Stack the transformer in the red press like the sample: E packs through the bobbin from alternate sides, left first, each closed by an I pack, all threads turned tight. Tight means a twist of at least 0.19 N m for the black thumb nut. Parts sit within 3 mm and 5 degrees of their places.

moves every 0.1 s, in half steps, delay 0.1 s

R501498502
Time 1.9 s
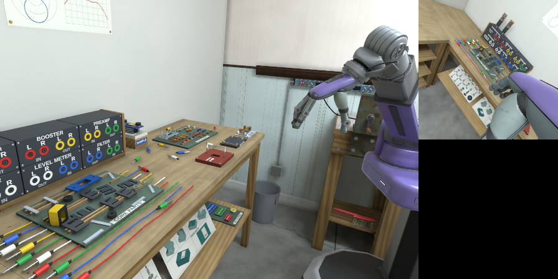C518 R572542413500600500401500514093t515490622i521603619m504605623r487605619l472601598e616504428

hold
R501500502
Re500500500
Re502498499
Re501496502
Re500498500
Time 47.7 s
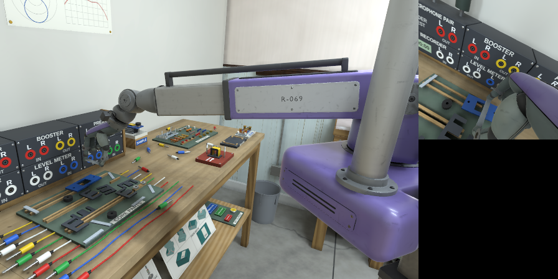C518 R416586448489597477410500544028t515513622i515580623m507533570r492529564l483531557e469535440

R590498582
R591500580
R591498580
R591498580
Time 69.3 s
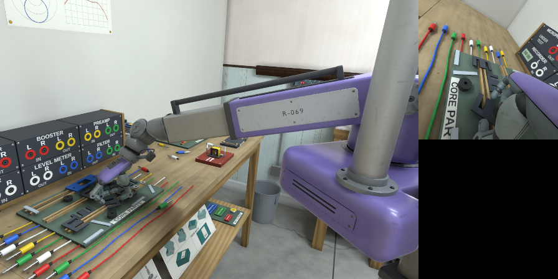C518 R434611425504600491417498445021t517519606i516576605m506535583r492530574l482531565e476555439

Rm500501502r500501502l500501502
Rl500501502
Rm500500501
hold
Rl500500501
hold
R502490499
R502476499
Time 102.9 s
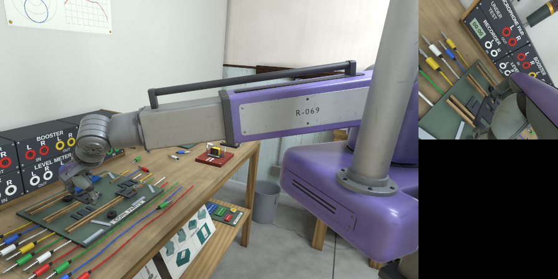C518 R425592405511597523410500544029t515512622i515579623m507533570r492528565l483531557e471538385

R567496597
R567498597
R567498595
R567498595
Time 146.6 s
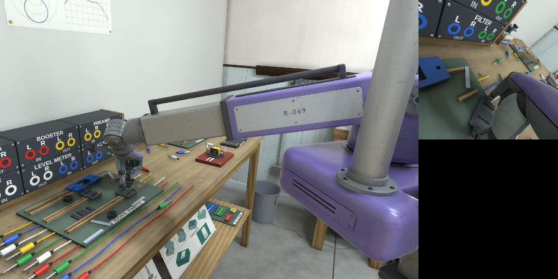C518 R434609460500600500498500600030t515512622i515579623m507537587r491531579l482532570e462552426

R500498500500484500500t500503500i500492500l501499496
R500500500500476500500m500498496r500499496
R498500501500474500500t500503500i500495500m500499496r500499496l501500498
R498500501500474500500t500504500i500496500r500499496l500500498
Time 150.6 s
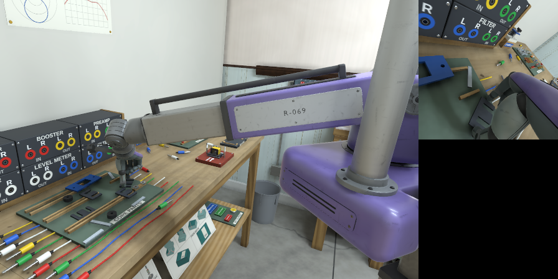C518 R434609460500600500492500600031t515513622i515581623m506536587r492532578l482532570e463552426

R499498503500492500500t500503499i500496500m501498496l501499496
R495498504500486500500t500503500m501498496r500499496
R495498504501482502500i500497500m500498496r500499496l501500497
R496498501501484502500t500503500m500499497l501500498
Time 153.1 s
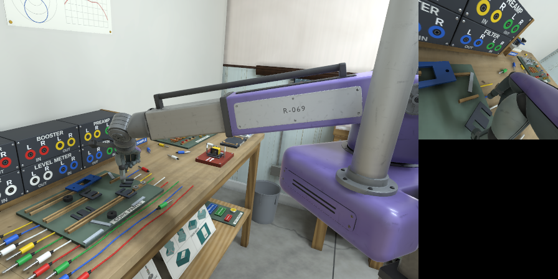C518 R433605460500600500480500598036t515509622i515585623m507537586r491531578l482532570e466549427

Rt500484500i500515496
Rt500485500i500512497
Rt500491499
hold
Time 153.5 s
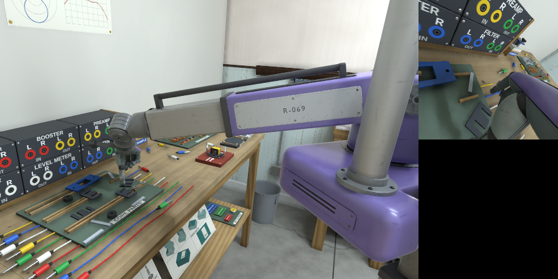C518 R433605460500600500480500598060t515494623i515601619m507537586r491531578l482532570e466549427

hold
hold
R503498501500486500500t500504500i500497501
R503498501500468500500t500507500i500494502
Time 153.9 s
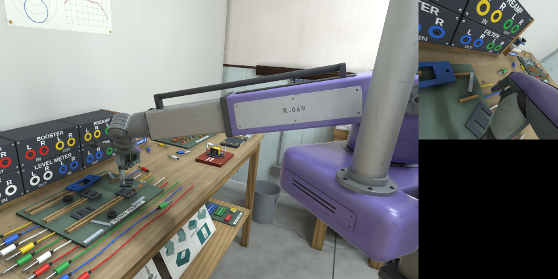C518 R433605460500600500480500598064t515490622i515603619m507537586r491531578l482532570e466549427

R504496501500454500500t500510500i500491502
R506496498500444500500t500510500i500490502
R506498498501440502500t500510496i500491498
R506498500499440503500t500511489i500491493
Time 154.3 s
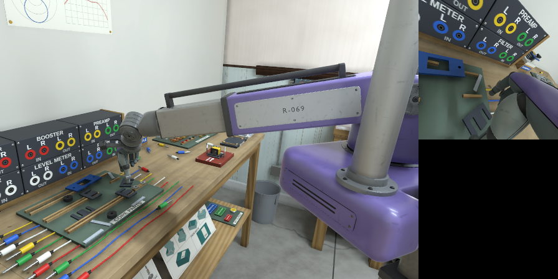C518 R433605460501600500449500586047t515502622i515592621m507537586r491531578l482532570e472548430

R504498501498440501500t500510487i500491487
R504498501498440501500t501509489i501491486
R504500501500438500500i500496493
R507498502501440502500t501505497i501496496
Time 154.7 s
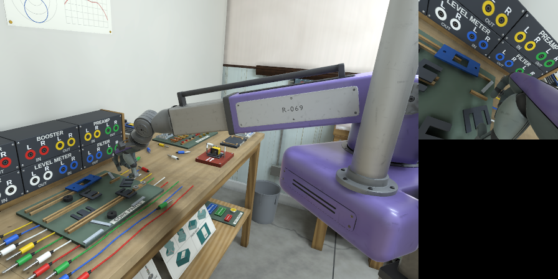C518 R434605460501600500419500559027t516516608i516580607m507537586r491531578l482532570e480548436

R506498500501438502500t500503499i500498500
R506498500498440501500t500509498i501492497m500498497r500499497l501500498
R504500501498440501500t500501499i500499499m499500500r500501500l500501501
R504504501498442501500
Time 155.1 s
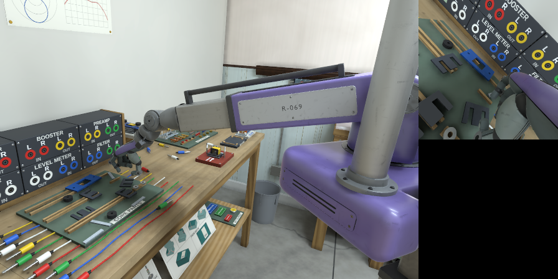C518 R434605460500600501402500521017t517522606i517574605m507536585r491531577l482532569e484548445

R504512501500454500500m500501502r500500501
R504518499500466500500
hold
R502504499498494501500r500500499
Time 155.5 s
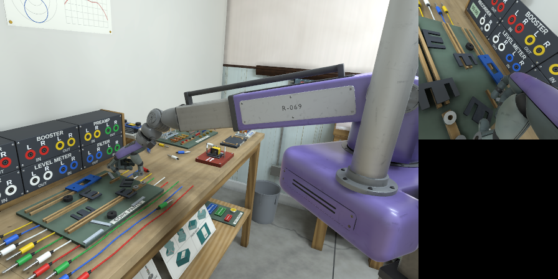C518 R435608460500600501400500492021t517520605i516577605m506536587r491531579l481533570e484550453

hold
hold
hold
R503510501
R504522501
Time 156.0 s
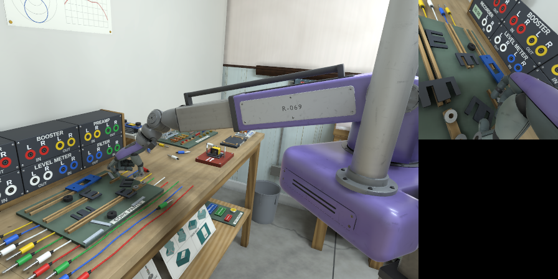C518 R435608460500600500400500491021t517520605i516577605m506536587r491531578l481533570e484551454

R504528501
R504526499
hold
R502504499
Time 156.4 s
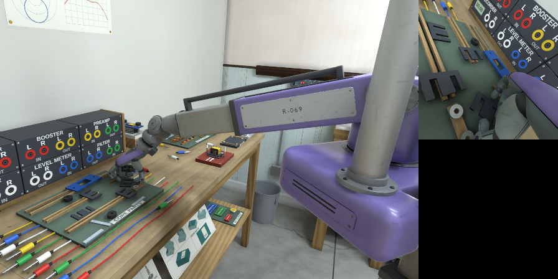C518 R435614460500600500400500491021t516520605i516577605m506536587r491531578l481533570e484555454

hold
Rt500501499i500499500
Rt501504498i501495500
R503498501500500500500t501504499
Rt501505499i500495500
Rt501504500i499500500
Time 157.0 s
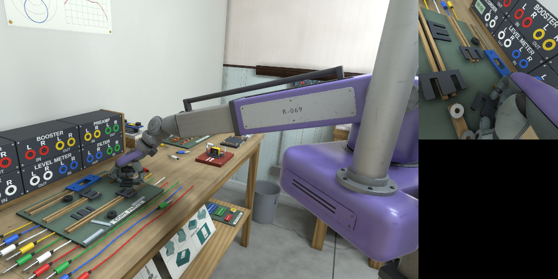C518 R435614460500600500400500491016t517523604i517574605m506536587r491531578l481533570e484556454

Rt500499500i500499500
Rt500502499i501496499m500499498r500499498l501499499
Ri501495499m500498496r500499496l501499497
Rt500504499m500498496l501499496
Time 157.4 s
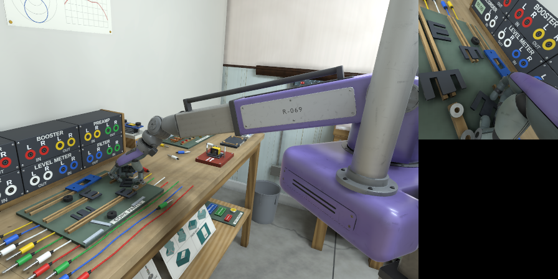C518 R435614460500600500400500491014t517524604i517572605m506536586r491531578l482532570e484556455

R502490499i500496499m500498496r500499496l501499496
R502480499t500505499i500495499m500498496r500499496l501500496
R502472499t501506498i501494498m500499496r500499496l501500496
R502470499t500507498i501493498m500499496r500499496l501500497
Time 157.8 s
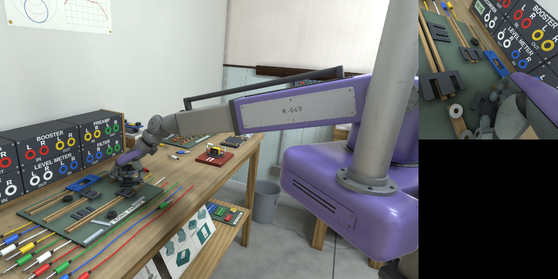C518 R435612460500600500400500491012t517525604i517571605m507533581r491530574l482531565e484555454

R502472499t500508497i501492497m500499496r500499496l501500497
R502476499t500507498i501493498m500499496r500499496l501500497
R500484500t501505499i501495499m500499496r500499496l501500497
Rt500495502i499501502m500504511r500503509l499501510
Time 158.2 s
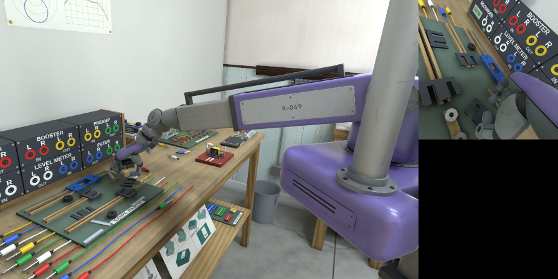C518 R435607460500600500400500491000t517533602i518563603m507532576r492529569l483531560e484550454

Rt500497502i500499502
Rt499501502i500497501
Rt500503501
Rt500504500i501495499
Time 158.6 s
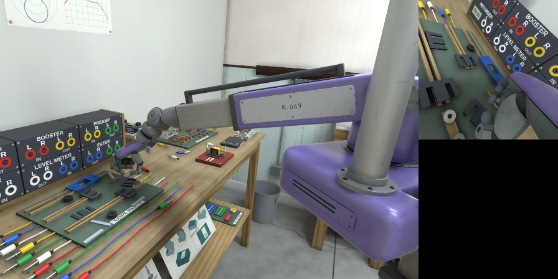C518 R435606460500600500400500491001t517532604i519561604m507536586r492531578l482532569e484550454

R502494499t500499500i499504501
R502482499t500495500i499509502
R502470499t500491500i498512501
R502466499t500490501i499511500
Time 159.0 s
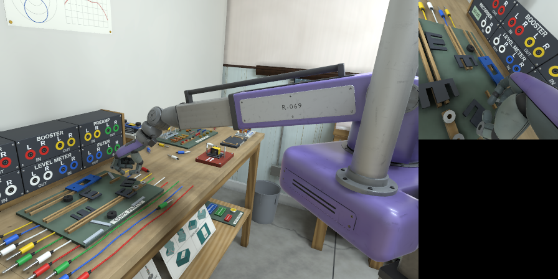C518 R435605460500600500400500491002t517532604i518563605m507536587r492532578l482532570e484549454

R502472499t499490503i498510500
R503482501t499493501i499507500
hold
Ri500501500
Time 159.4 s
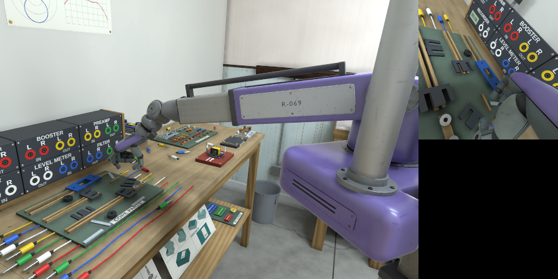C518 R435600460500600500400500491020t517521606i517576605m507536587r492532578l482532570e484544454

R502498499
hold
Rt500499501i499501502
Rt501495506i499508509
Rt502485513i499518513
Rt499477514i500522510
Rt497478509i500517504
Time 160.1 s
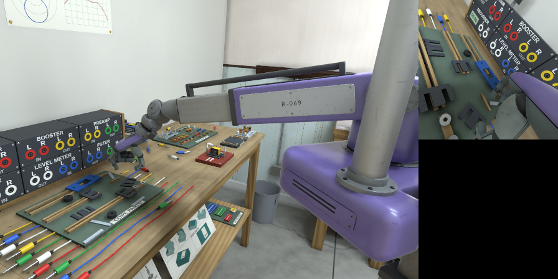C518 R435600460500600500400500491033t518513613i515586615m507536587r492532578l482532570e484544454

Rt498486503
Rt499493501
hold
Rt500501500
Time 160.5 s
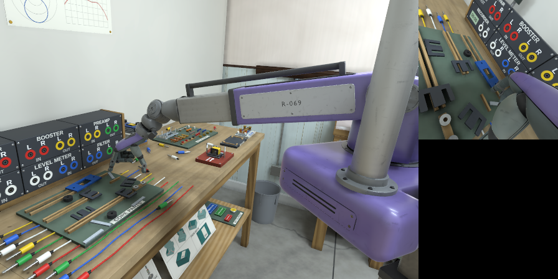C518 R435600460500600500400500491063t515491622i515603619m507536587r492532578l482532570e484544454

R504498488500508500500t500506500i500497501
R508498469500520500500t500509500i500494502
R512498447500536500500t500510500i500491503
R518498432500548500500t500510500i500490503
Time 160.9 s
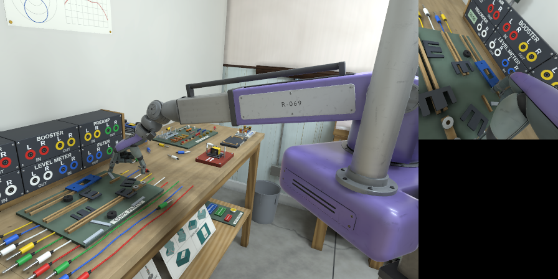C518 R435600458500600500400500497057t515496622i515600620m507536587r492532578l482532570e485544451

R519500423500554500500t500511500i500490502
R519504423500554500500t500501500i500499500
R515512437501544502500t500510499i500489501m500499498r500499498l501500499
R510520458501530502500t500497500i500499500m499500500r500499500l500501501
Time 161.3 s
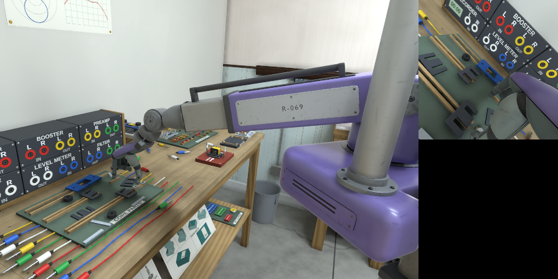C518 R438601444501600500405501531041t515507622i515589622m507536587r492532578l482532570e489544430

R505518479500516500500t499500500i500498501
Rt500499500i500496501m500501501l500500501
Rt500502500i500499500
R502498499t500502500r500500499
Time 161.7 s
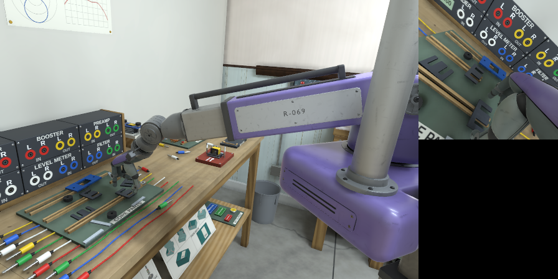C518 R439604438500600500410500544038t515508622i515585623m506536586r492531579l482532570e489547422

hold
hold
R503500501
R503510501
R503522501
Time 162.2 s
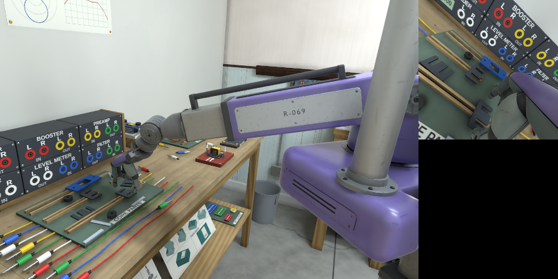C518 R439604438500600500410500544036t515509622i515585623m506536587r492531578l482532570e489547422

R503526501
R503524501
R501514502
hold
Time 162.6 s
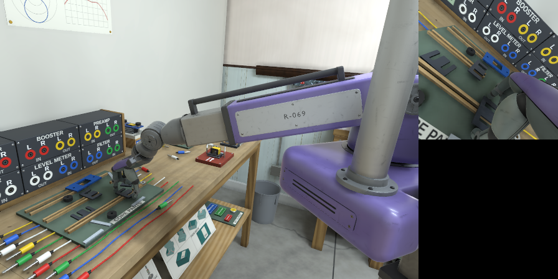C518 R439609438500600500410500544036t515509622i515585623m506536587r492531578l482532570e489551422

hold
Ri500498500
Rt500504500i500495500
Ri500495500
Ri500493500
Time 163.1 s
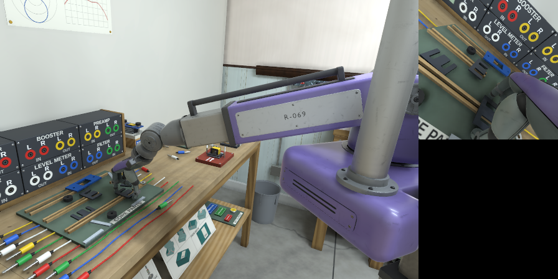C518 R439609438501600500410501544035t515509622i515583623m506537587r492531578l482532570e489551422

Rt500504500i500493500
Rt500502500i500499500
Rt500506500i500496500m500499499r500500499
Rt500510499i500491500m500498496r500499496l501499497
R503498501l502499496
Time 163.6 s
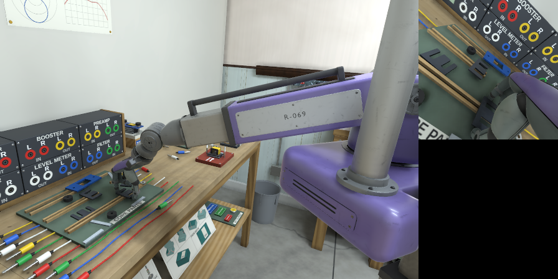C518 R439609438501600500410501544033t515510622i515579623m506536587r492531578l482532570e489551422

R503484501t500511498i501489499m500498496r500499496
R501470502m500498496r500499496l502500496
R500460500t500510499m500498496r500499496l501499496
R502462499t500509499m500499496r500499496l501499496
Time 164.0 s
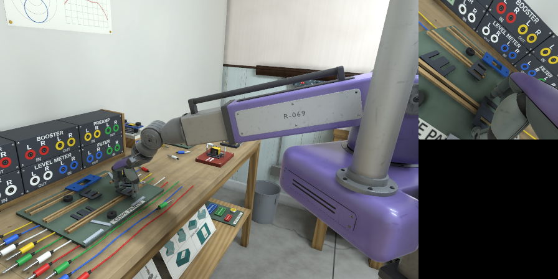C518 R439607438500600500410500544029t515512622i515579623m506534581r492530574l483531565e489549422

R502476499m500499496r500499496l501499496
Rm500499496r500499496
Rm500499496r500499496
R503498501m500499496r500499496l500501499
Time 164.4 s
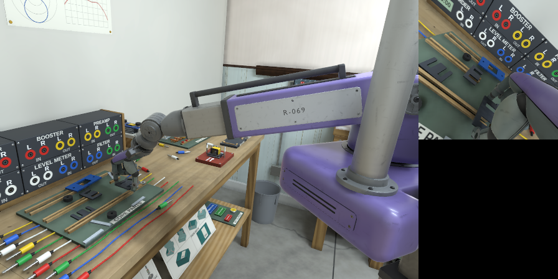C518 R439602438500600500410500544029t515512622i515579623m507532576r492528569l484530560e489545422

hold
R502498499501492502500m500500497r500500497l500501499
R501498497500476500500
R501498497502460499500
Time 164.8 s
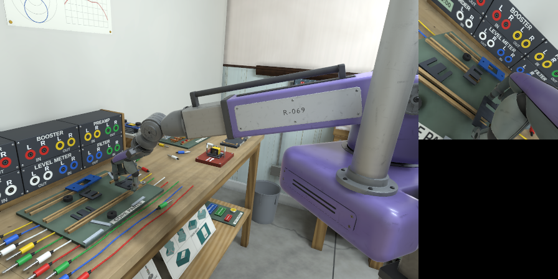C518 R439602438500600500410500543028t515511622i515579623m507531572r492528566l483530558e490545422

R501496497502448499500m500501499r500501498l500500499
R502498495502442499500
R502498495502438499500
R502502495502438499500r499501498
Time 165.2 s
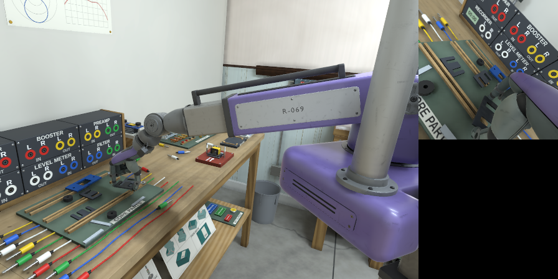C518 R439602437501600502401500512029t515511622i515579623m507532570r492528565l483531557e490545428

R502506495502440499500
R502514495502452499500
R501524497502472499500
R502530499500488500500
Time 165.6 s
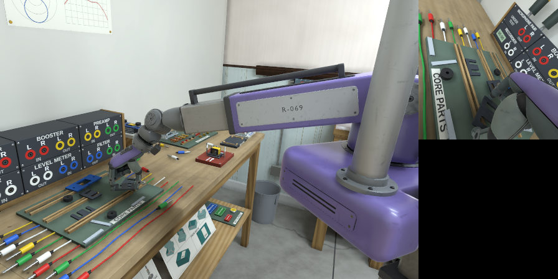C518 R439604436500600504404501473029t515512622i515579623m507532570r492529564l483531556e488547436

R503526501
R503518501t500505499i501494500
Rt500501500i501500500r500499500
Rt500499500i500501500r500499500
